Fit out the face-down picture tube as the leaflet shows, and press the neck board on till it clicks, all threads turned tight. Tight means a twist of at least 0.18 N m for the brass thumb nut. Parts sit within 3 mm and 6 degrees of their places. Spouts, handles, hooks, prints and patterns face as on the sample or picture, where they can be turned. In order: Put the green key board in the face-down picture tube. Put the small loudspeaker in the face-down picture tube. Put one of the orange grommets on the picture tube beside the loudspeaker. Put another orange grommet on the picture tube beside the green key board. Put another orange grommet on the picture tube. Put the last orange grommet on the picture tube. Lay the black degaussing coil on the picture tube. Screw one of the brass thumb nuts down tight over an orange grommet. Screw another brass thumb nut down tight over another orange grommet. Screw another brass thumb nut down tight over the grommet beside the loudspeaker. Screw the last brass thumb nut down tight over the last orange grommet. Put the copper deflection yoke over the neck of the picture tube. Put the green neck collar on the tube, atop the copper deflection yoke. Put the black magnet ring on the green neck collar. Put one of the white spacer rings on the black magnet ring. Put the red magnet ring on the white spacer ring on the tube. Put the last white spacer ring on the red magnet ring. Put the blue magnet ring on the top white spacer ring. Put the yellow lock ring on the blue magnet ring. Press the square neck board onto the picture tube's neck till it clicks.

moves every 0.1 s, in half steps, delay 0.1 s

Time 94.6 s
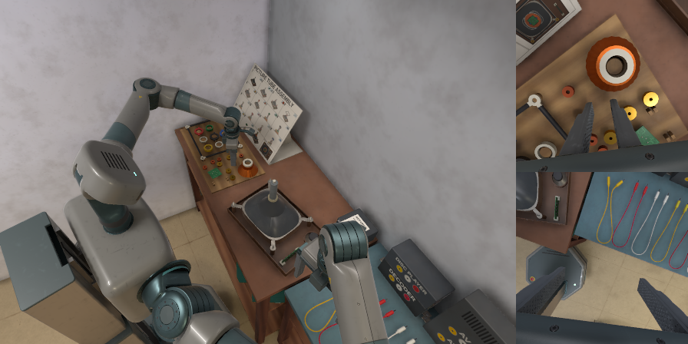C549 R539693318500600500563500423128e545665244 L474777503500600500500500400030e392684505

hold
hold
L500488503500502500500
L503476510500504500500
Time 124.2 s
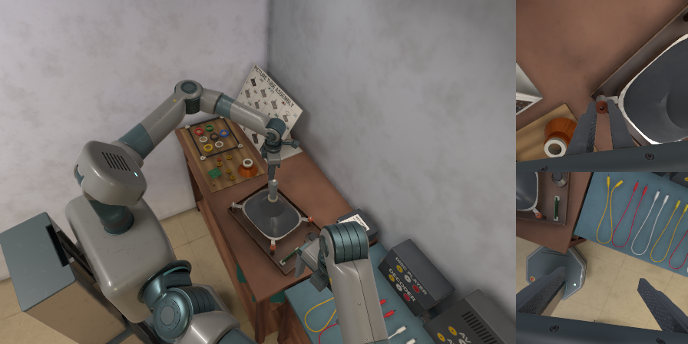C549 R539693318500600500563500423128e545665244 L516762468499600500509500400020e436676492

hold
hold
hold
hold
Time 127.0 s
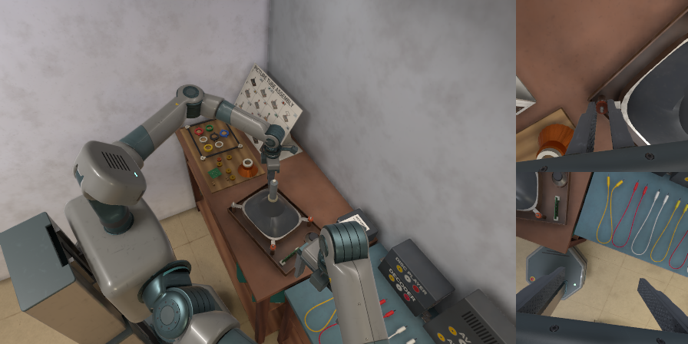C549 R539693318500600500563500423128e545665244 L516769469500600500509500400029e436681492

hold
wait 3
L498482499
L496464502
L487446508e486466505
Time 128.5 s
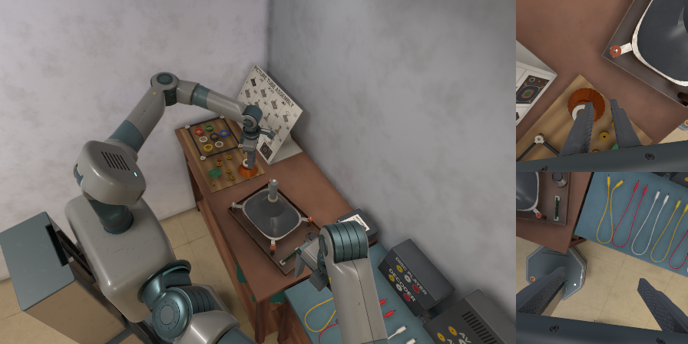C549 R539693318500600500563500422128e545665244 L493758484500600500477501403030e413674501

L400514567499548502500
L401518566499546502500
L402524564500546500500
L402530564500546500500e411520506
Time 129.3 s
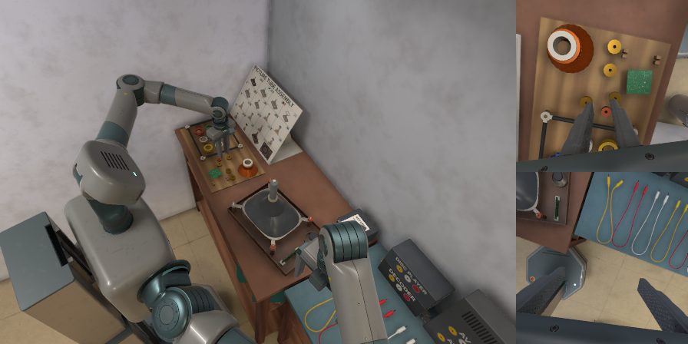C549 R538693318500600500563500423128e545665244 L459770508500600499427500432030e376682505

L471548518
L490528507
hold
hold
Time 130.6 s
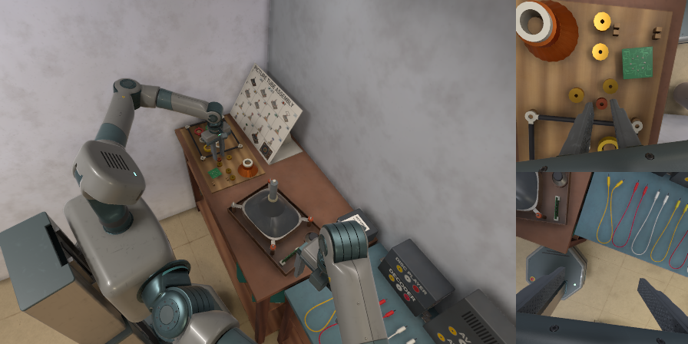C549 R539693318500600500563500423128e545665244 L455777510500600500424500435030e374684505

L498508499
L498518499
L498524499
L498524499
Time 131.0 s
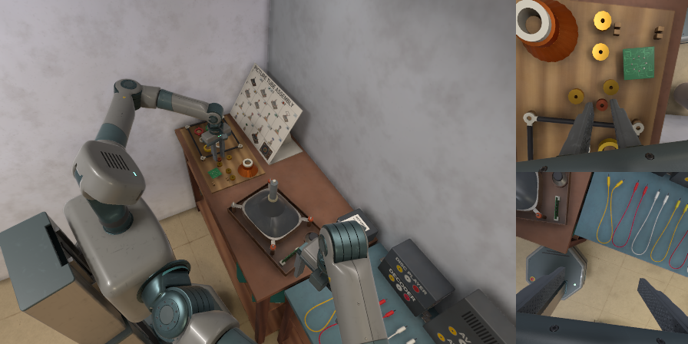C549 R539693318500600500563500423128e545665244 L455779510500600500424500435030e374685505

hold
L498506499
hold
L498498499501500498485
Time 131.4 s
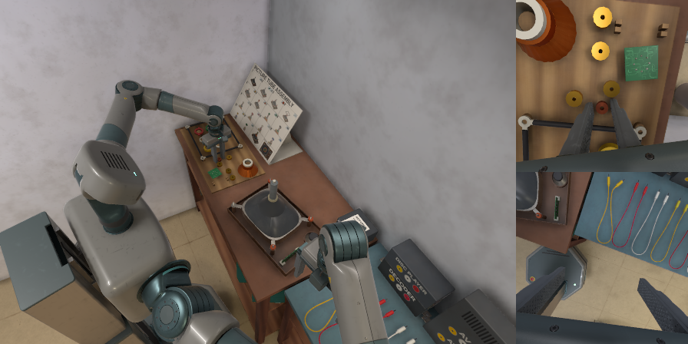C549 R539693318500600500563500423128e545665244 L455781510500600500424500435030e375687505

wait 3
L498498499500500500492
hold
hold
L498486499
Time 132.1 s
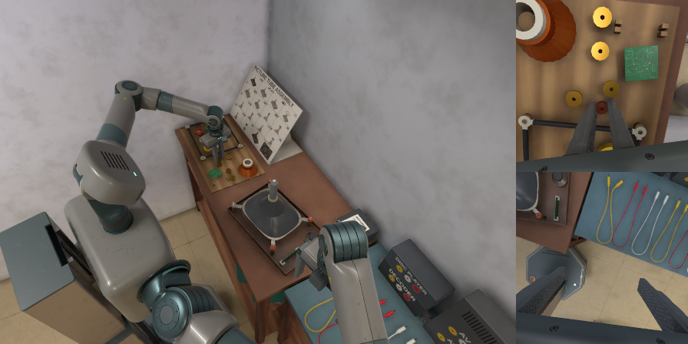C549 R539693318500600500563500423128e545665244 L455781510500600500424500435020e374687505

L500472497
Re502500501 L503452490e500476500
L506440475
L515436444
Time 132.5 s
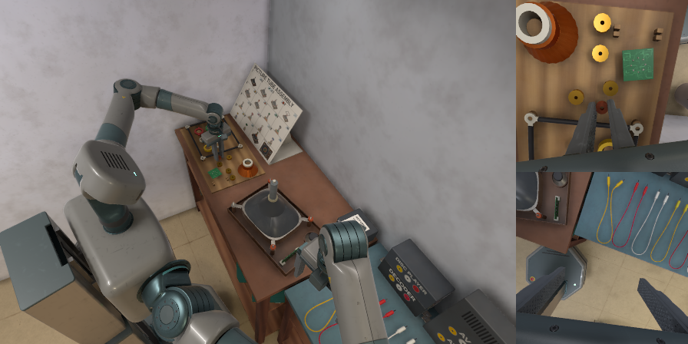C549 R539693318500600500563500423128e545665244 L456776509500600500424501435020e374685505

L525440414
L531446391
L533454382e552476501
L534460378e563474499
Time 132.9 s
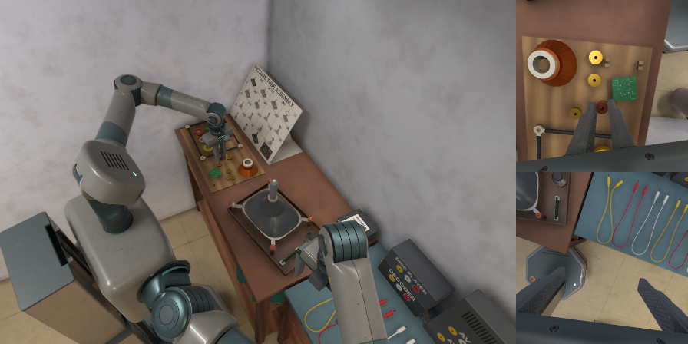C549 R539693318500600500563500422128e545665244 L460766495500600501424501435020e377680505

L535464376
L535470376
L535472376
L536476375
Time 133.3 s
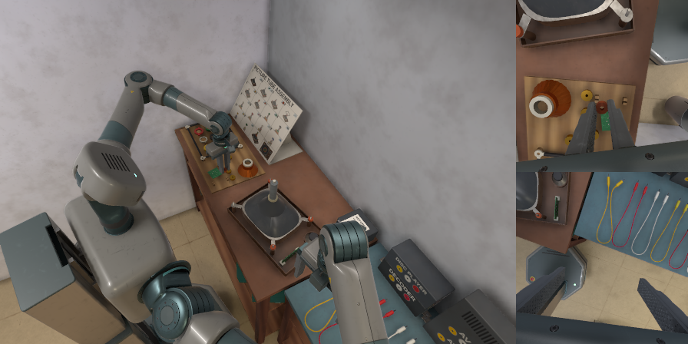C549 R539693318500600500563500422128e545665244 L467760473500600501424501435020e388676505

L536478375e601480485
L535484374497502500500e607484480
L535490376e613484472
L531504388
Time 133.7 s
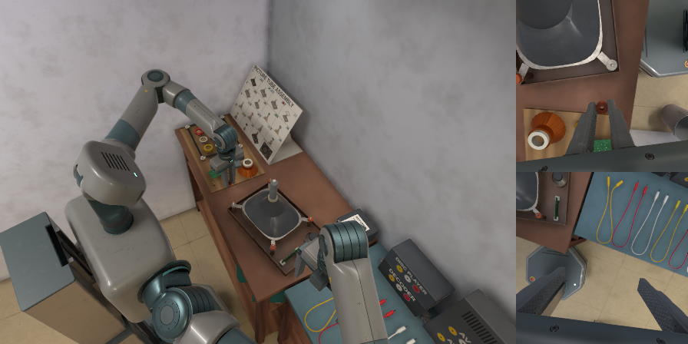C549 R539693318500600500563500423128e545665244 L473757452500600501423500436020e405673503

L525518409
L515526444
L505528474
L498518493
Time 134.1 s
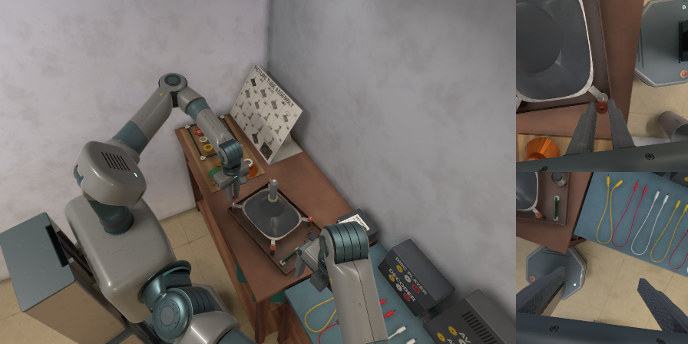C549 R539693318500600500563500423128e545665244 L478760437499600500423500436020e421673498

hold
L497502500
hold
hold
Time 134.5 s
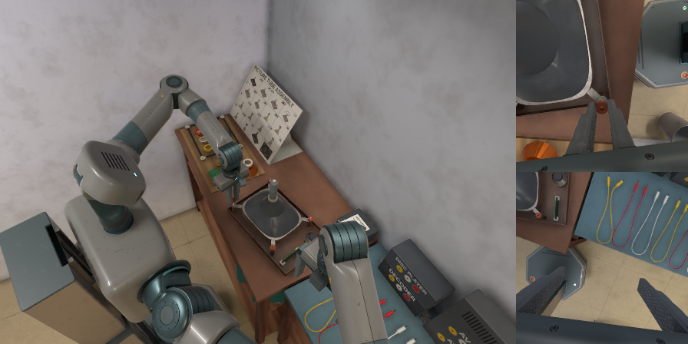C549 R539693318500600500563500423128e545665244 L478762437500600500423500436020e422675498

hold
hold
hold
L496498502
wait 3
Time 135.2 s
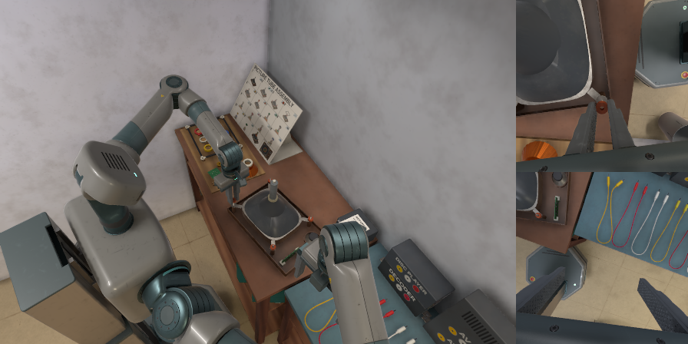C549 R539693318500600500563500423128e545665244 L477762437500600500423500436020e422675498

L497504500
L497512500
L497520500
L499524502
L497526500
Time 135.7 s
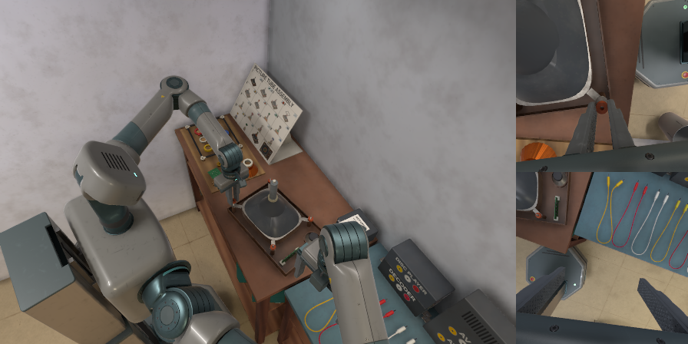C549 R539693318500600500563500423128e545665244 L477764437500600500423500436020e422677498

L497530500
L497530500
L497526500
hold
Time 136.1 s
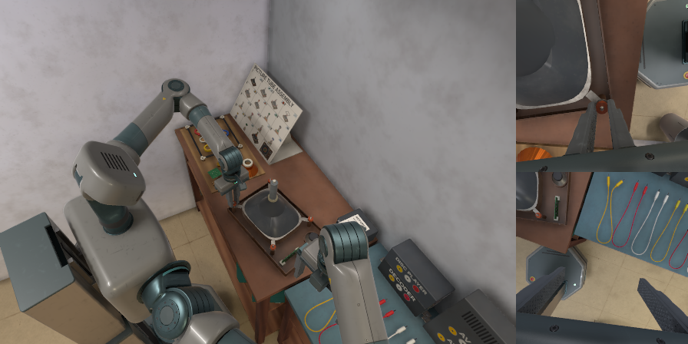C549 R539693318500600500563500423128e545665244 L478768437500600500423500436020e423680498

hold
L497502500
L497498500
hold
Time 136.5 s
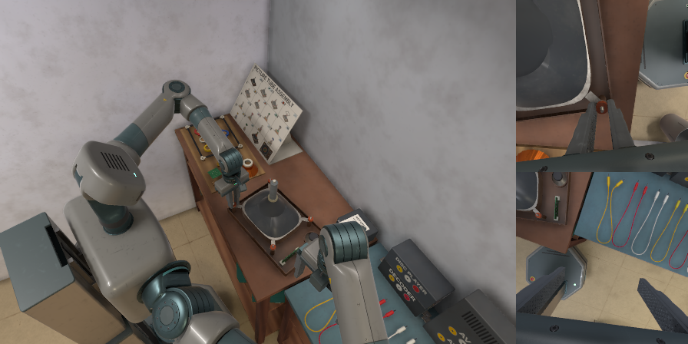C549 R539693318500600500563500423128e545665244 L478769437500600500423500436020e423681498

hold
hold
L497498500500500500510
hold
hold
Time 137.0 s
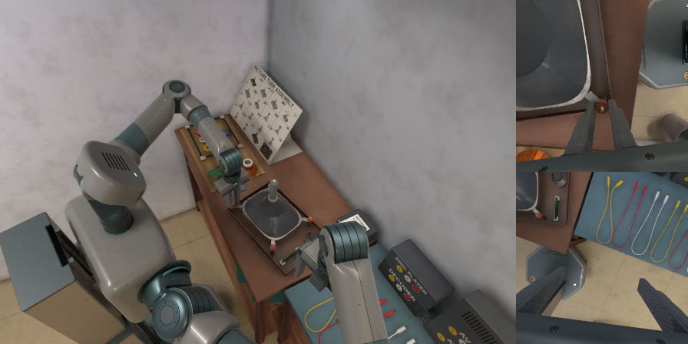C549 R539693318500600500563500423128e545665244 L477769437500600500423500436030e423681498

hold
L497482500
L498466503
L490448513500498500500
L481446528500496500500
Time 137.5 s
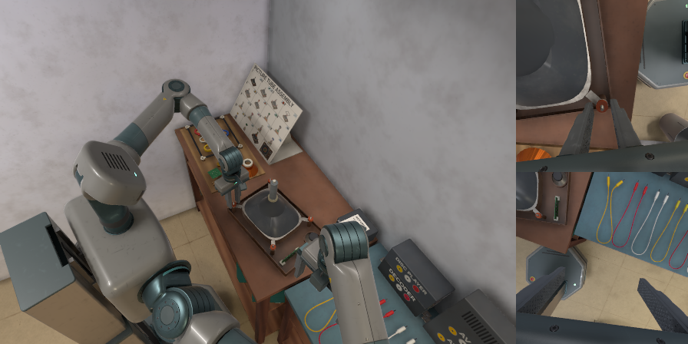C549 R539693318500600500563500423128e545665244 L477767437500600500423500436030e422679498

L464456558497492500500e424468521
L450472587497486500500e395480527
L437488608495480504500
L433498617495474504507
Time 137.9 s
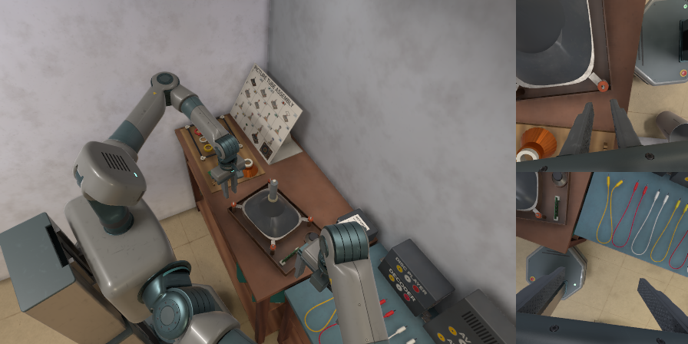C549 R539693318500600500563500423128e545665244 L471759448500600499427499432030e405674503

L430506617495472504500
L430510617495472504500
L430512617496472505500
L431516619495472506500e398516499
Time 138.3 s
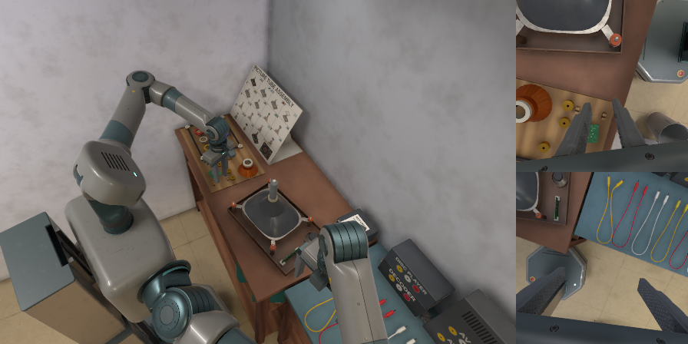C549 R539693318500600500563500422128e545665244 L461760466498600495438495422037e387676505

L433518617496472505500e412512494
L433522617495472504500e422512491
L432524614495474504500e430514490
L432528614495474504500
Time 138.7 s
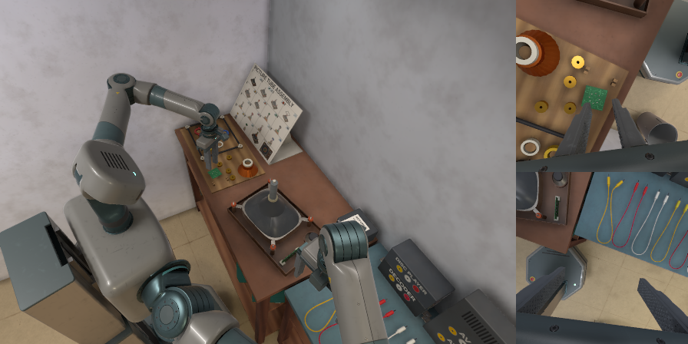C549 R539693318500600500563500423128e545665244 L450763487496600491452490413037e369679504

L437534608498476503500
L444538595498480503500
L460538570
L475534544502494501500
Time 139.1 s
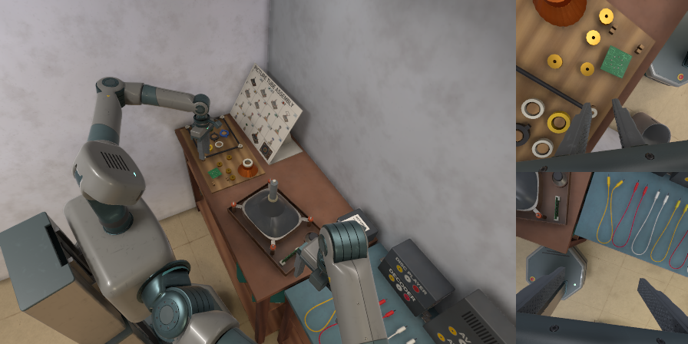C549 R538692318500600500563500422128e545665244 L439769506496599487466486407037e359682503

L488522519
L495510506
hold
hold
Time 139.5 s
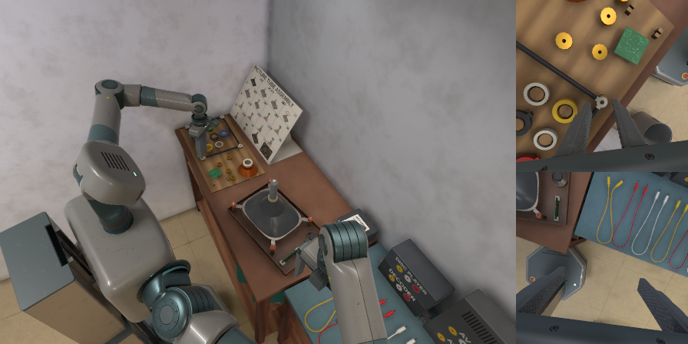C549 R539693318500600500563500422128e545665244 L435774512496599487468486406037e358684502

hold
hold
L500498497
L501498496
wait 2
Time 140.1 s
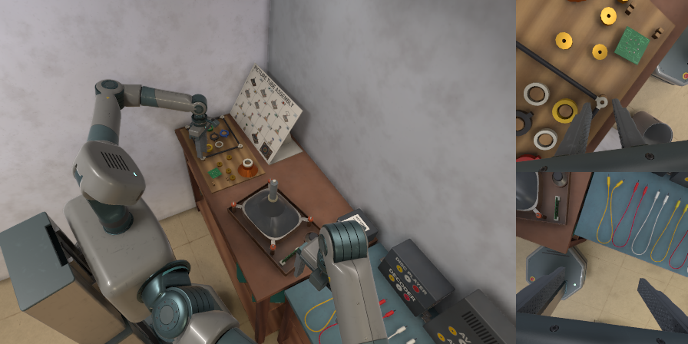C549 R539693318500600500563500423128e545665244 L436774511496599487468487406037e358684502

hold
L500508500
L500516500
L500524500
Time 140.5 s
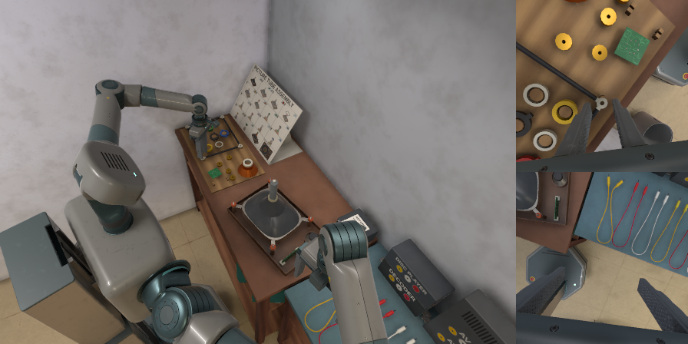C549 R538693318500600500563500423128e545665244 L436774511496599487468487406037e358684502

L498526499
L498524499
L498518499
L498512499
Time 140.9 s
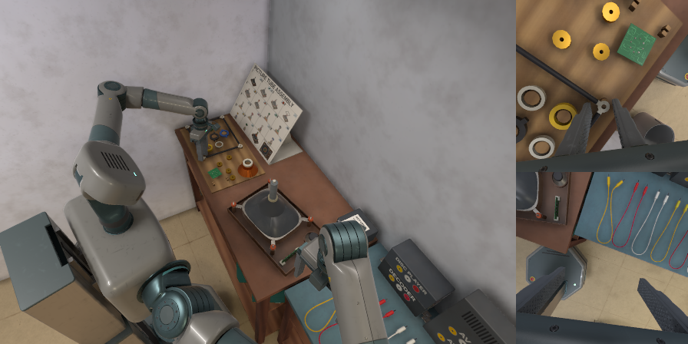C549 R539693318500600500563500423128e545665244 L436779511496599487468486406037e359686503

hold
hold
hold
L498498499500500500478
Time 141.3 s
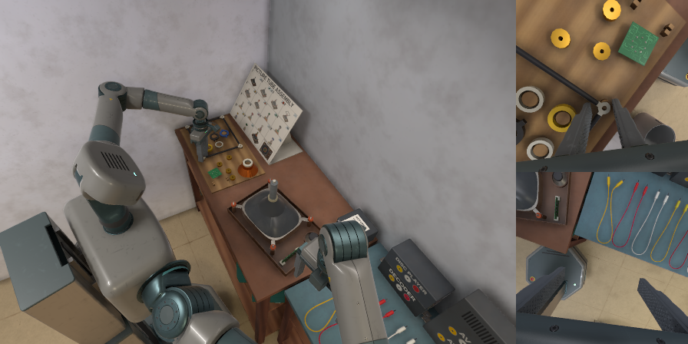C549 R539693318500600500563500423128e545665244 L436780511496599487468486406037e360687503

hold
hold
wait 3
L500484500e505488504
L500468500
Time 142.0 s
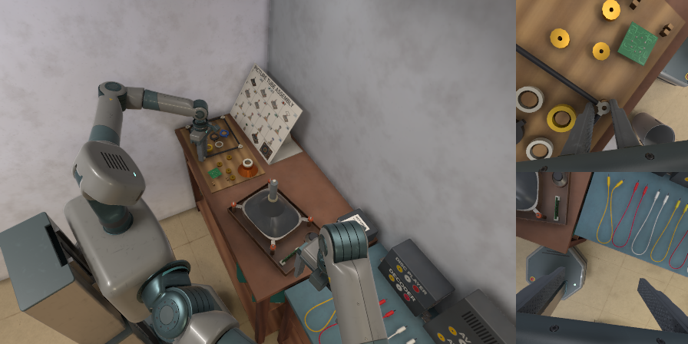C549 R539693318500600500563500422128e545665244 L436780511496599487468486406028e360686503

L500450500
L500438497
L507422488
L518412473
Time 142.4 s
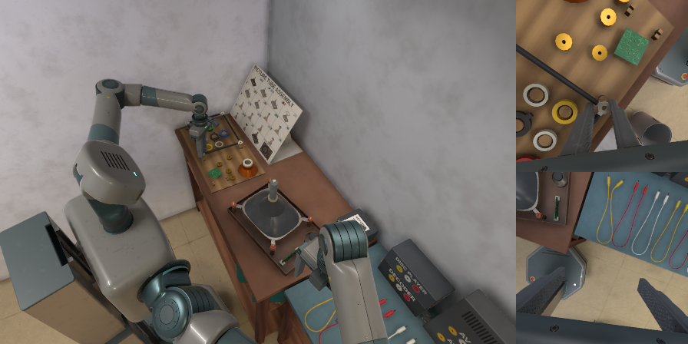C549 R538693318500600500563500423128e545665244 L436770511496599486468486406028e358683502

L531406451
L542404434500500500500e529462504
L550404423500498500500
L554406418
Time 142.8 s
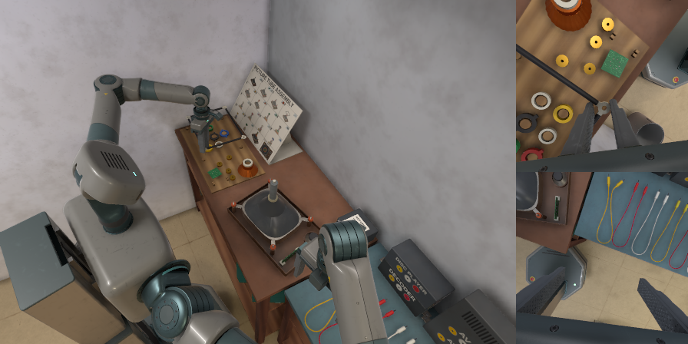C549 R538693318500600500563500422128e545665244 L442756503496599487469486406028e360679503

L557410413500496500500
L557414410500496500500
L558416409500496500500e566450502
L558418409501496498500
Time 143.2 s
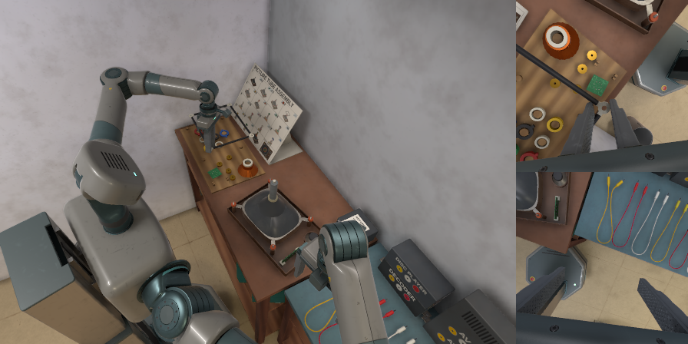C549 R539693318500600500563500423128e545665244 L453739486496599486472485405028e371670504

L559420407501494498500
L561424405
L561426405500496500500
L562430404500496500500e592444484
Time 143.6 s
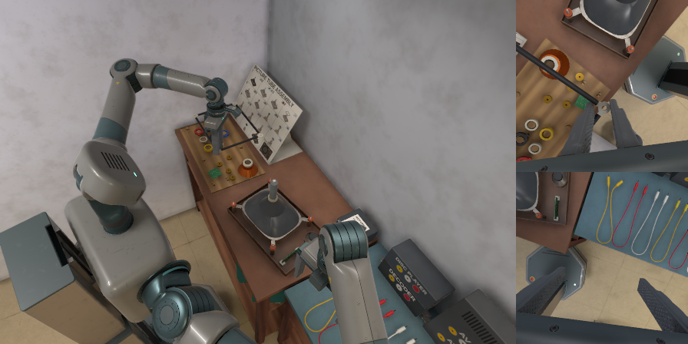C549 R539693318500600500563500423128e545665244 L463727471496599486475486404028e381663503

L563432402501494498500e591440478
L564434401501494498500e595442473
L565438399e598448469
L567444397500496500500e602448461
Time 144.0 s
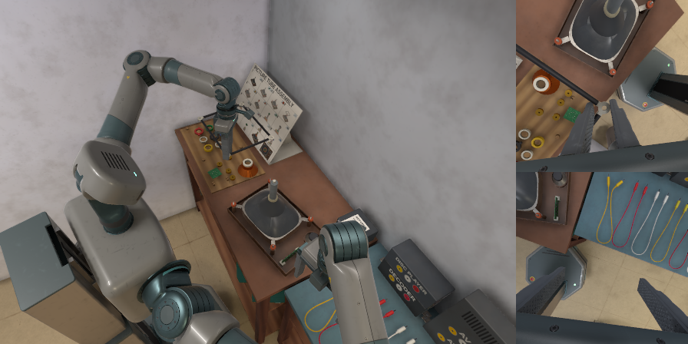C549 R539693318500600500563500423128e545665244 L474716454497599486478486403028e397653500

L568450396501496498500e601448455
L569454394501494498500e603450449
L570462393501494498500e603456445
L570470390e603462439
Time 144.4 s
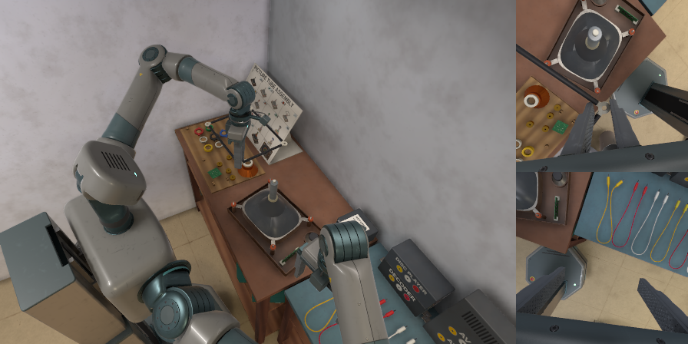C549 R539693318500600500563500423128e545665244 L488706434497599486482486403028e419642490

L570484390501496498500e603470435
L570496390501494498500e603478432
L570514393e603488429
L568532396501494498500e600500430
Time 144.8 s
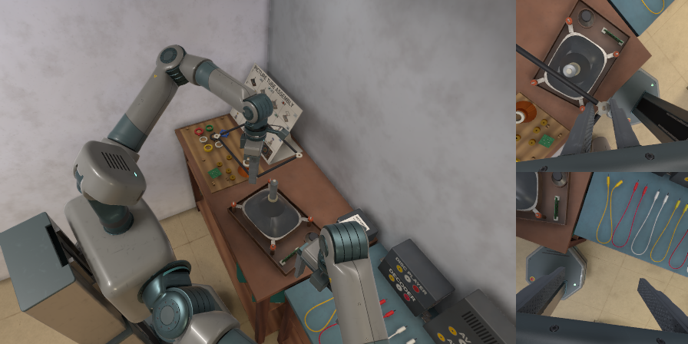C549 R539693318500600500563500423128e545665244 L499705417497599486484486402028e433638481

L563556402e595514433
L556574412500494497500
L547592427500494497500
L537606440501494498500
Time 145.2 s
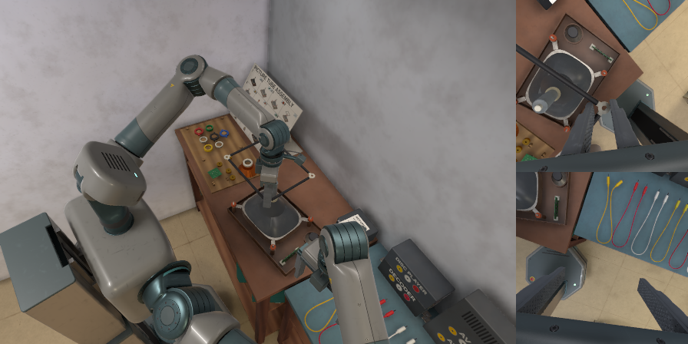C549 R539693318500600500563500423128e545665244 L511715400498599486487486402028e450639469

L528618456501494498500e562558467
L521624466e556562472
L512628477501496498500e546564479
L508628483
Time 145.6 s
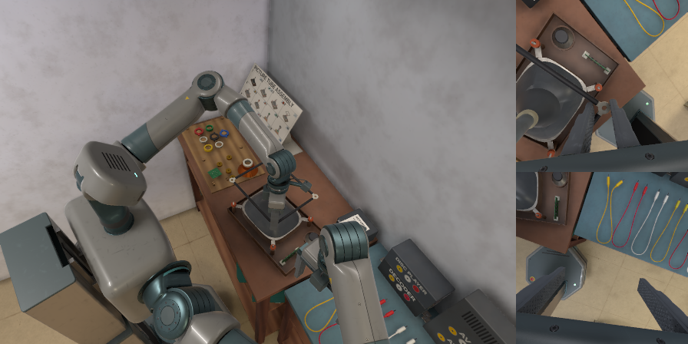C549 R539693318500600500563500423128e545665244 L517739391498599485490485402028e463652463

L503618492
L501602496
L498574499
L497550500
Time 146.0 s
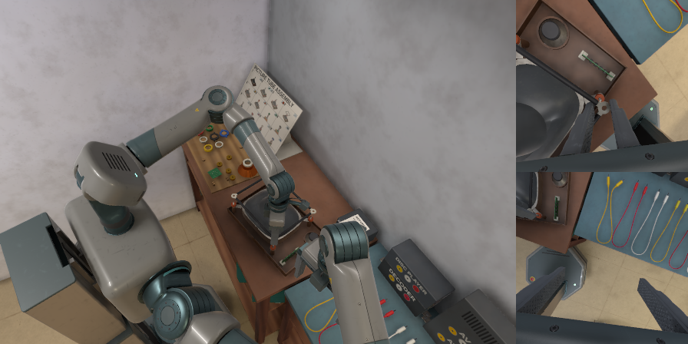C549 R539693318500600500563500423128e545665244 L517757390498599485491485402028e467661462

L496524502
L497508500
hold
hold
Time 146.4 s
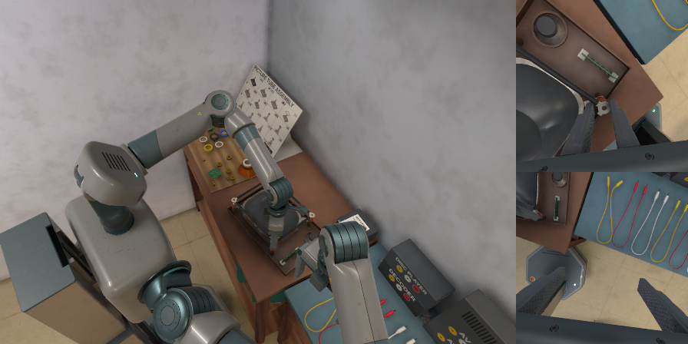C549 R539693318500600500563500423128e545665244 L517762389499599485491485402028e468666462

L497498500503498500500
hold
L497498500503500500500
hold
L499498502
